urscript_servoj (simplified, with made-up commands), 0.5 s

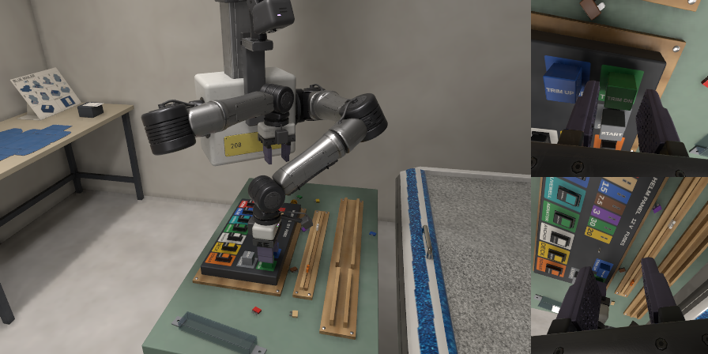R joints 104 15 -82 131 -72 90 -63, 276 3 252, 0 0 -100, 0 100 0, 42. L joints 102 -2 -117 90 -77 64 142, 461 -97 72, 1 0 -100, 82 -57 0, 39. Torso joints 324. Base. Camera 1258 -381 705, -85 30 -44, 35 94 -2
right: servoj([1.8226, 0.2578, -1.4307, 2.2850, -1.2528, 1.5641, -1.0975])
right: rq_move(141)
left: servoj([1.7732, -0.0319, -2.0350, 1.5687, -1.3522, 1.1133, 2.4709])
left: rq_move(150)
set_torso([0.324])
set_base([0.000, 0.000, 0.0000])

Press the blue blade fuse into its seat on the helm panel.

right: servoj([1.8214, 0.2584, -1.4324, 2.2866, -1.2545, 1.5636, -1.0969])
left: servoj([1.8607, 0.2044, -2.0139, 1.8356, -1.3793, 1.1392, 2.0074])
left: rq_move(162)
set_base([0.000, 0.000, -0.0001])
